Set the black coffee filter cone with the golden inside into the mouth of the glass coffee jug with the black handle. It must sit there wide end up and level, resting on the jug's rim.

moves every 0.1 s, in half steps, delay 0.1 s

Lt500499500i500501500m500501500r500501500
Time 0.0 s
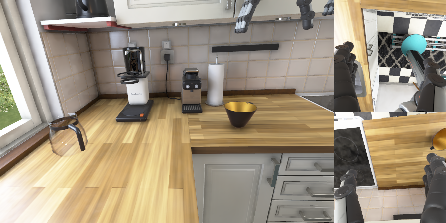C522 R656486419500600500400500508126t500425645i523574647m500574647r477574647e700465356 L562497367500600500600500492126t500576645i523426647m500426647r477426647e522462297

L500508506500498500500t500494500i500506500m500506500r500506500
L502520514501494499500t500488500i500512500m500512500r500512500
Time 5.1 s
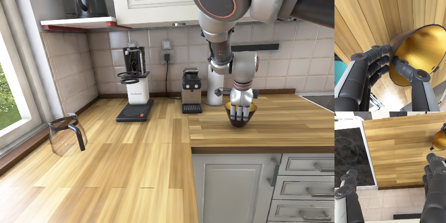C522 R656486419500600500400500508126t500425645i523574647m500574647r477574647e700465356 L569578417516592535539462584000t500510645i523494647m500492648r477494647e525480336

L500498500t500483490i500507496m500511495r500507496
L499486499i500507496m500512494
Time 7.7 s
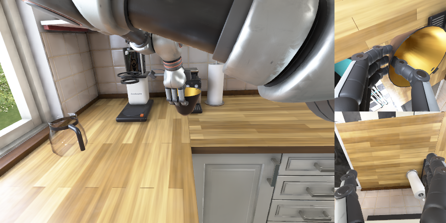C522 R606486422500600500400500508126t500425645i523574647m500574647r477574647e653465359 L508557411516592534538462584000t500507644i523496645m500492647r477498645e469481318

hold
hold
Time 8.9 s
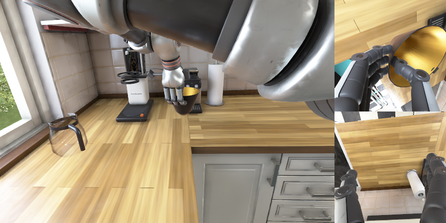C522 R608486423500600500400500508126t500425645i523574647m500574647r477574647e652465359 L507556411515593534538462585000t500507644i523496645m500492647r477498645e467481317

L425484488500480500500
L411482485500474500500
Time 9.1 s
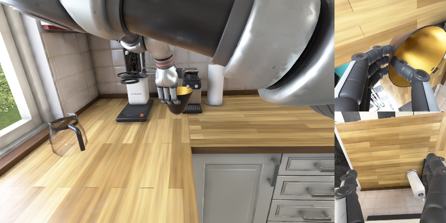C522 R608486423500600500400500508126t500425645i523574647m500574647r477574647e652465359 L500555410513593535532462587000t500507644i523496645m500492647r477498645e466483314

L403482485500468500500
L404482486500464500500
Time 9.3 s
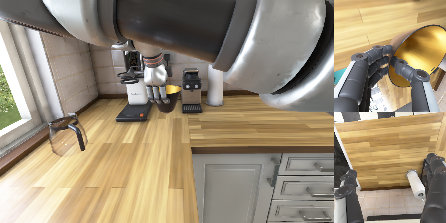C522 R608486423500600500400500508126t500425645i523574647m500574647r477574647e652465359 L490553408510592537523462590000t500507644i523496645m500492647r477498645e464485309

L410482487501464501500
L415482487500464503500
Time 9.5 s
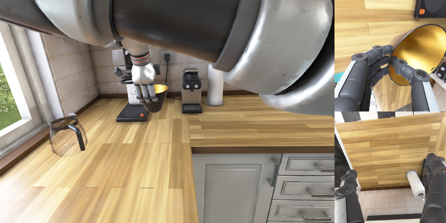C522 R607486423500600500400500508126t500425645i523574647m500574647r477574647e652465359 L479551407505592538510462592000t500507644i523496645m500492646r477498644e464485305

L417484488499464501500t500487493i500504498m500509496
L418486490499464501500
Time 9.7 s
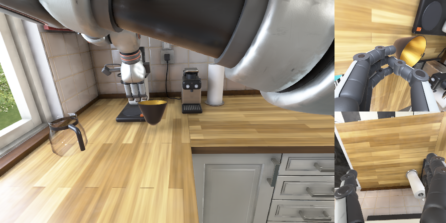C522 R608486423500600500400500508126t500425645i523574647m500574647r477574647e652465359 L469549406499592538497462592000t500503642i523501643m500492646r477501643e465482302

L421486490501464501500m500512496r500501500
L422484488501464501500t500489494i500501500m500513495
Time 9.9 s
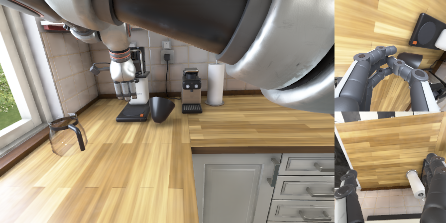C522 R608486423500600500400500508126t500425645i523574647m500574647r477574647e652465359 L460547404494593537484462591000t500502642i523502642m500490647r477502643e465480301

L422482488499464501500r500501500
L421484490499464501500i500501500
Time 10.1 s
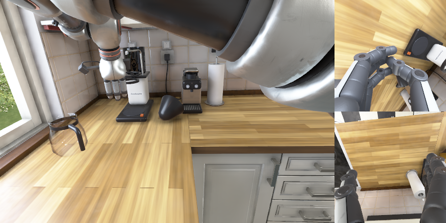C522 R608486423500600500400500508126t500425645i523574647m500574647r477574647e652465359 L451545403489592537472462588000t500501641i523502642m500490647r477502643e466478300

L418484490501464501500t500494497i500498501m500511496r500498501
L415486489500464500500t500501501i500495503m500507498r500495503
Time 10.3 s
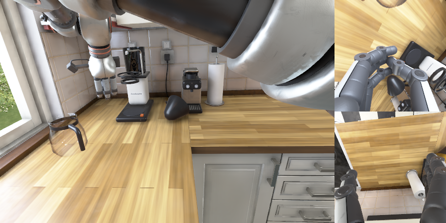C522 R608486423500600500400500508126t500425645i523574647m500574647r477574647e652465359 L442544402484592535460462583000t500501642i523503642m500490647r477503643e466477301

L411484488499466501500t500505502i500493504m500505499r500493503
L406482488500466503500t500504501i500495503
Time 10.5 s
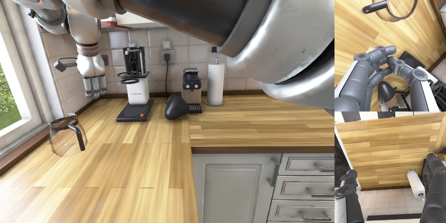C522 R608486423500600500400500508126t500425645i523574647m500574647r477574647e652465359 L432542401480593532449462577000t500503643i523500644m500490648r477500644e467477302

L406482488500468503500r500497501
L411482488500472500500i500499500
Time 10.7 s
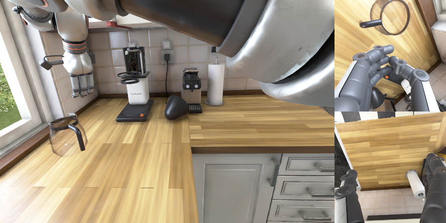C522 R608486423500600500400500508126t500425645i523574647m500574647r477574647e652465359 L421540399475592529439462570000t500506644i523497646m500491647r477496646e467477305

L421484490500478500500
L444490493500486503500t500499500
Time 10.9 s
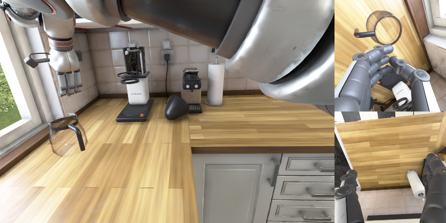C522 R608486423500600500400500508126t500425645i523574647m500574647r477574647e652465359 L412538398473593526432462563000t500507644i523496646m500492647r477496646e467479308

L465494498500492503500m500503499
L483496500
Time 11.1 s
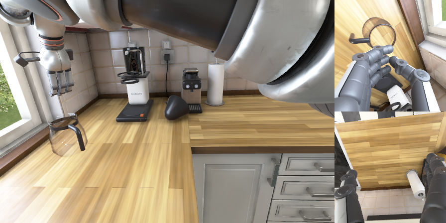C522 R607486423500600500400500508126t500425645i523574647m500574647r477574647e652465359 L406537397472593525430462561000t500507644i523496646m500492647r477496646e467480311

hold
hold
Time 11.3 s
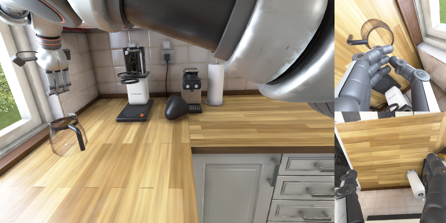C522 R608486423500600500400500508126t500425645i523574647m500574647r477574647e652465359 L405537397471593525429462560000t500507644i523496646m500492647r477496646e467481312

B500499499
Lt500498500m500504498 B500494489
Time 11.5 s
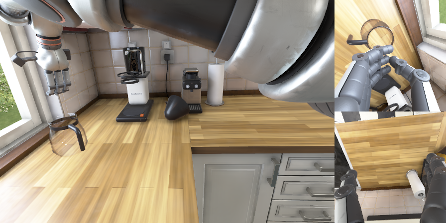C522 R608486423500600500400500508126t500425645i523574647m500574647r477574647e652465359 L405537397471592525430462560000t500507644i523496646m500492647r477496646e467481312

B500485472
B500477456
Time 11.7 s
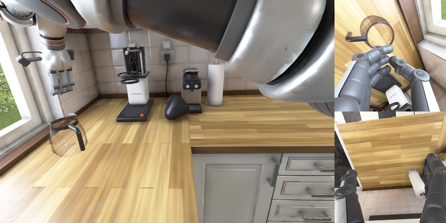C522 R612486422500600500401500510126t500425645i523574647m500574647r477574647e654465359 L408538401472593526431462562000t500506644i523496646m500492647r477496646e468481314

B501473448
B503474450
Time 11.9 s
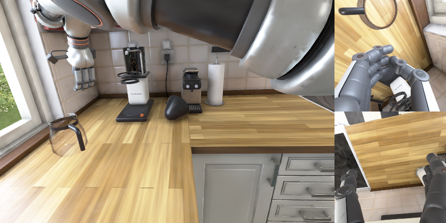C522 R629486422500600500402500518126t500425645i523574647m500574647r477574647e664465356 L425537416474593527436462567000t500506644i523496646m500492647r477496646e476481323

B503479460
B502488478
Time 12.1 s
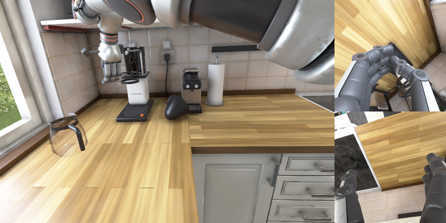C522 R649486421499600500403499525126t500425645i523574647m500574647r477574647e678465352 L444536431475592529441462571000t500506644i523496646m500492647r477496646e487480335

hold
hold
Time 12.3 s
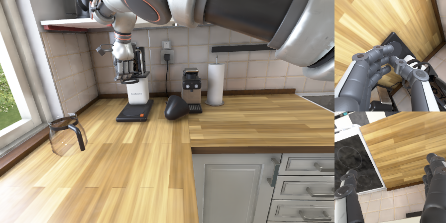C522 R655486420499600500404499528126t500425645i523574647m500574647r477574647e684465349 L450536436476592530443462573000t500506644i523496646m500492647r477496646e493480340

Lt500499499m500504499
hold
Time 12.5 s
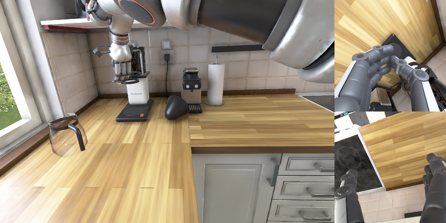C522 R651486420500600500404500527126t500425645i523574647m500574647r477574647e684465349 L448537435476592530443462573000t500506644i523496646m500492647r477496646e493480340

hold
hold
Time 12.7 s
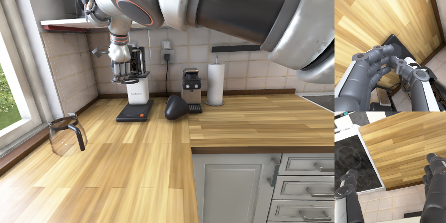C522 R652486420500600500404500527126t500425645i523574647m500574647r477574647e683465350 L448537435476592530443462573000t500506644i523496646m500492648r477496646e492481340

hold
Lt500498500m500504498
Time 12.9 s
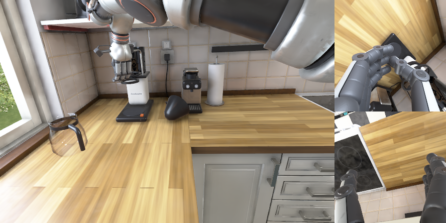C522 R653486420500600500404500527126t500425645i523574647m500574647r477574647e683465350 L449536435476592530443462573000t500506644i523496646m500492648r477496646e492480340

hold
hold
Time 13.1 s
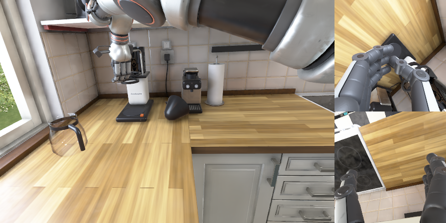C522 R652486420500600500404500527126t500425645i523574647m500574647r477574647e683465350 L448537435476592530443462573000t500506644i523496646m500492648r477496646e492480340

L520500499499500502500t500501500i500498501m500502499r500498501
L542504500t500511501i500488502m500492500r500488502
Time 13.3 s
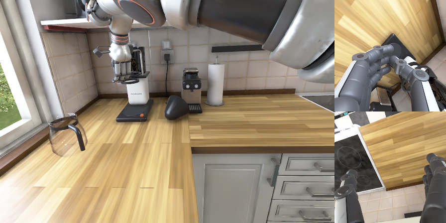C522 R652486420500600500404500527126t500425645i523574647m500574647r477574647e683465350 L449537435476592530443462573000t500506644i523496646m500492648r477496646e492480340

L566508500495500504500t500519501i500480501m500482500r500479501
L588510500491500506500t500524501i500483500m500485499r500483500
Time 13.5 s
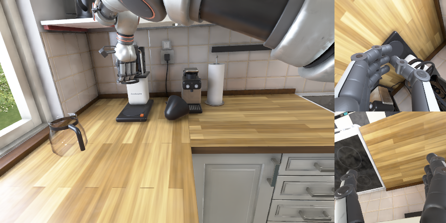C522 R652486420500600500404500527126t500425645i523574647m500574647r477574647e683465350 L454537435475592529443462573003t500510645i523491647m500489647r477491647e493478339

L601510502488500506500t500518500i500483499m500484499r500483499
L607512504488500506500
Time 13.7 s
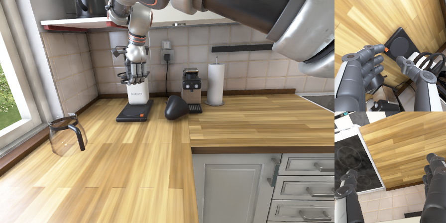C522 R652486420500600500404500527126t500425645i523574647m500574647r477574647e683465350 L465539435472593526444463574028t500524646i523479647m500478647r477479647e495473339

L609516505485500507500r500493500
L606516506484500509500
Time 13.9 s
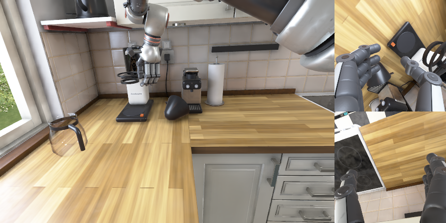C522 R652486420500600500404500527126t500425645i523574647m500574647r477574647e683465350 L477540435469593521445465576040t500530645i523472646m500472647r477472646e499468341

L605520510484500509500
L605524515485502507500
